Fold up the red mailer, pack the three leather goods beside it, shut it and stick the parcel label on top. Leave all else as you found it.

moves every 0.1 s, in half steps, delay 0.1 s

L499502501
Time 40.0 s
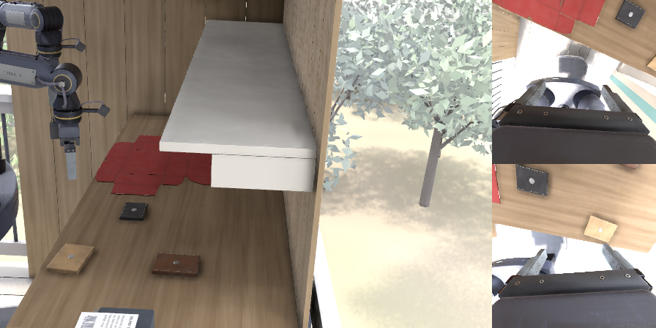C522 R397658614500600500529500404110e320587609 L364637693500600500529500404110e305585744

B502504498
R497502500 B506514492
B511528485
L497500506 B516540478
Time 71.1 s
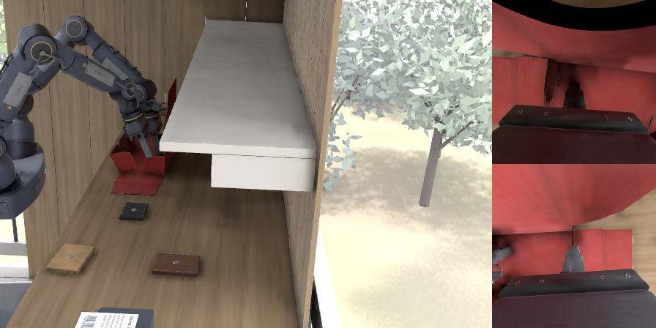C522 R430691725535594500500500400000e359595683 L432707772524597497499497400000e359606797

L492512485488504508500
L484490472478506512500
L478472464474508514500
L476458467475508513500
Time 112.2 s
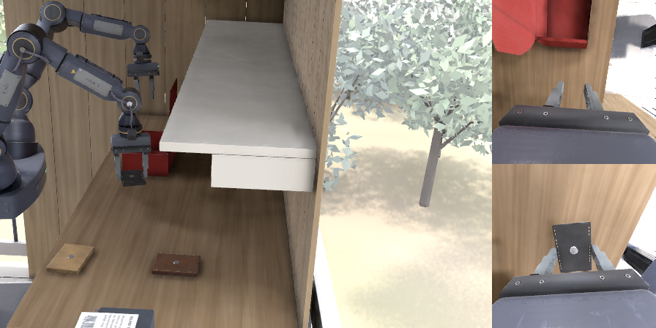C522 R423688680503600492407499462067e354592674 L414668808510597476401510501040e331599820

R485478576500464500500
R487480574500464500500
R488480573501466501500
R492484574501466501500
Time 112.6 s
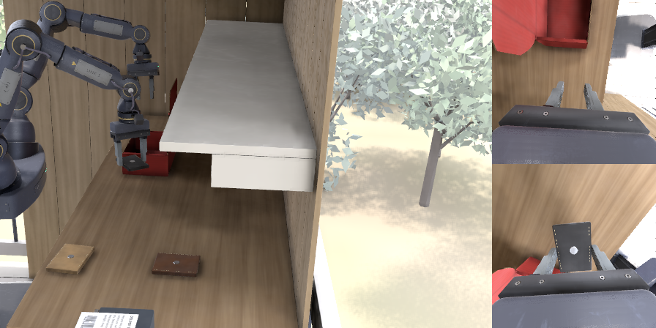C522 R420684697505600493421499439067e352590677 L414668808510597476401510501040e331599820

R492488577500464500500
R495494577500464500500
R500498578501464499500
R502502578501464499500
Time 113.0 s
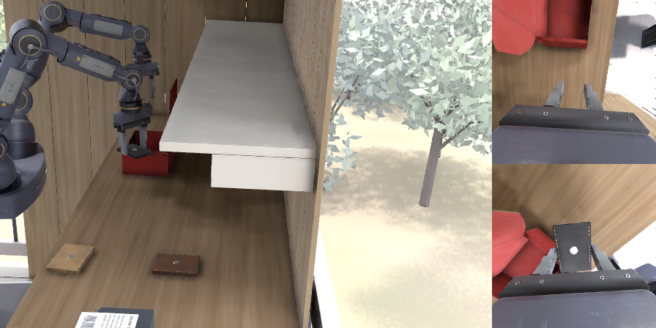C522 R420682714506600494441499419067e354591683 L414668808510597476401510501040e331599820

R505502578501464499500
R505502578500466500500
R504504576500466500500
R505504578500464500500
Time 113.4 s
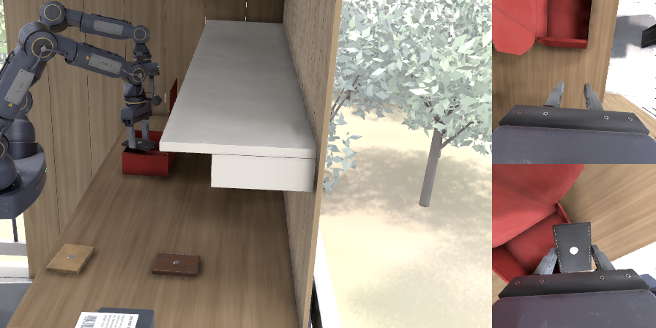C522 R421682732508600496465499406067e358595691 L414668808510597476401510501040e331599820

R505504575500464500500
R504504576503464500500
R505508572503468500500
R514532553500476500500
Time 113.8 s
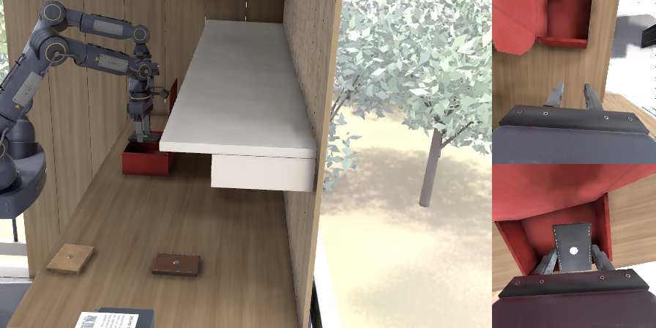C522 R423683749508600499491500400067e363600699 L414668808510597476401511501040e331599820

R522560536500484500500
R523584516501492499500
R519590503
R511576497
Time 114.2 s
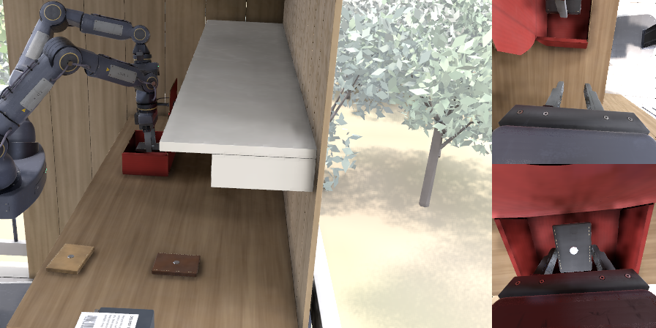C522 R428700754508600499499499400067e371609706 L414668809510597476401510501040e331599820

R506552497500500500517
R501524499
R499508499
hold
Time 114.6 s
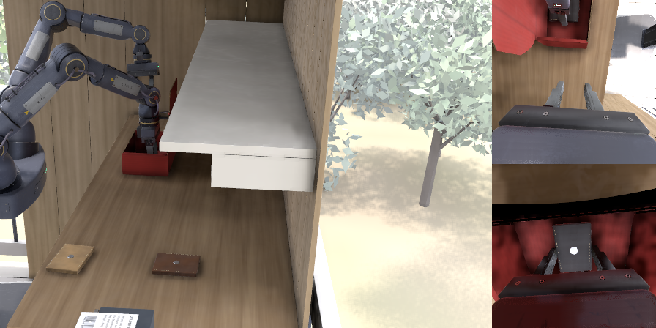C522 R429707753508600499499499400073e373612707 L414668809510597476401510501040e331599820

hold
hold
hold
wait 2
R493456499
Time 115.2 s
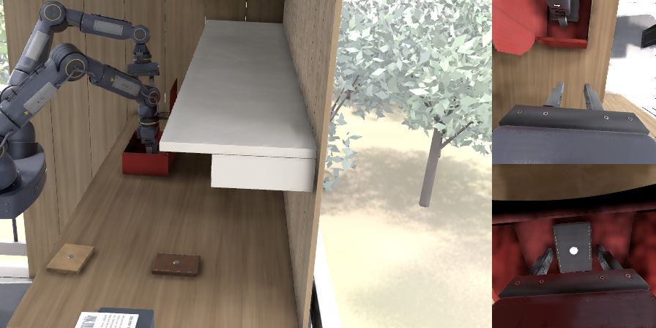C522 R429707753508600499499499400084e373612707 L414668809510597476401510501040e331599820

R486414498
R479398500
R474408493500502500512
R473428465500510500500
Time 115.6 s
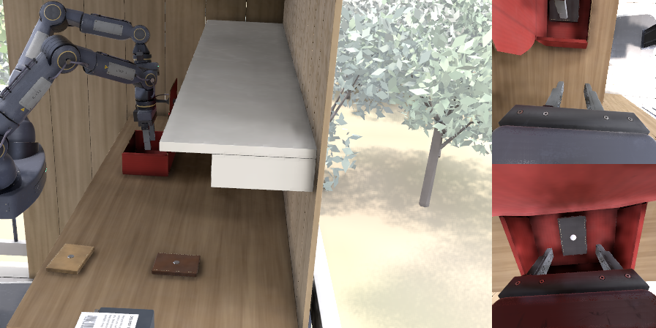C522 R425687753508600499498500400084e366603703 L414668809510597476401510501040e331599820

R474456433500518500500
R480484412500524500500
R482502403500526500500
R485508397500526500500
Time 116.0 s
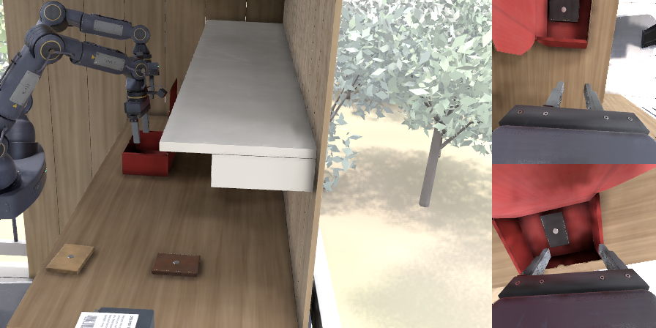C522 R420682735509600498482500402096e358595691 L414668809510597476401510501040e331599820

R484508399500526500500
R485508400499528501500
R487508399499528501500
R485510397500526500500
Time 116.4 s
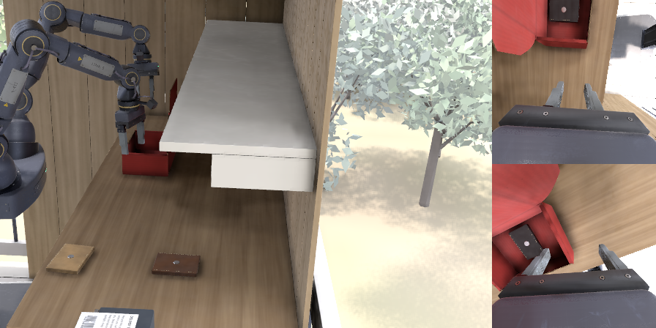C522 R417683713507600496461500408096e352591679 L414668809510597476401510501040e331599820

R485508400500526500500
R485508397500528500500
R485508397500528500500
R485508400497526500500
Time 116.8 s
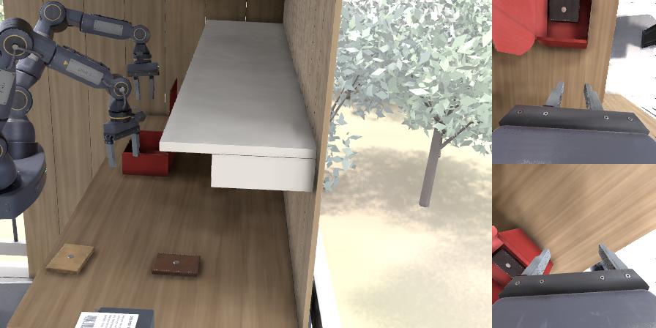C522 R414685691507600496443500418096e346588669 L414668808510597476401510501040e331599820

R485508397497526500500
R485510400500526500500
R485510397500528500500
R487508399500528500500
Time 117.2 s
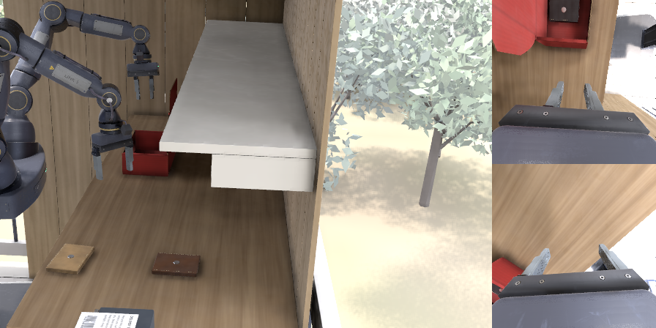C522 R411687668506600494428500431096e342588662 L414668808510597476401510501040e331599820

R485508397500528500500
R485508400500526500500
R485508400499526499500
R485510397497528500500
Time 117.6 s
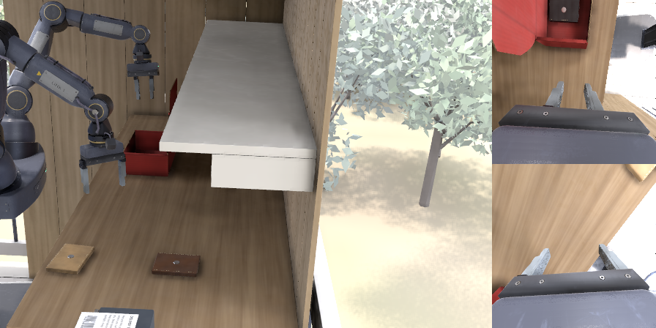C522 R408689646504600493415500447096e340588657 L414668808510597476401510501040e331599820

R487508399499528501500
R485508400500526500500
R485510400500526500500
R487510399500526500500
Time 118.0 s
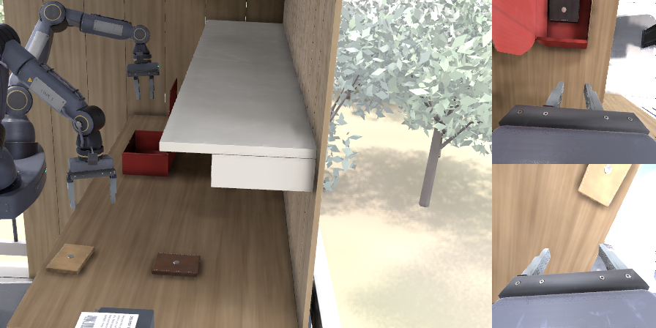C522 R405691624502600492406499466096e343590654 L414668808510597476401511501040e331599820

R485508397499528499500
R484508402499528499500
R485508400500526500500
R487508404500526500500
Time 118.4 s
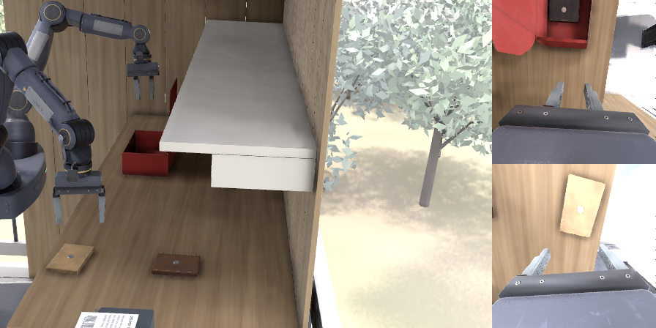C522 R402692601501600492401499487096e350595649 L414668808510597476401511501040e331599820

R487508416499522499500
R490506442499514499500
R495502476500506500500
R498500493
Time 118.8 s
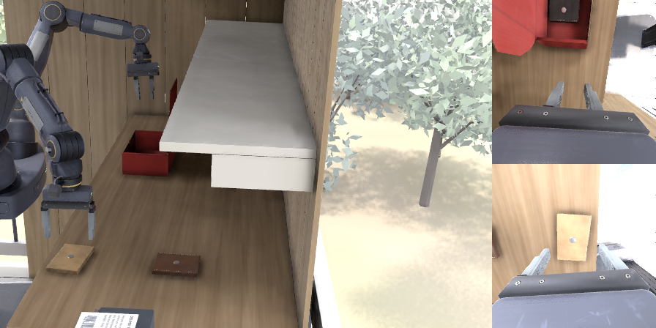C522 R400693588500600492400500498096e354599645 L414668808510597476401511501040e331599820

hold
hold
hold
hold
R500538497500514500500
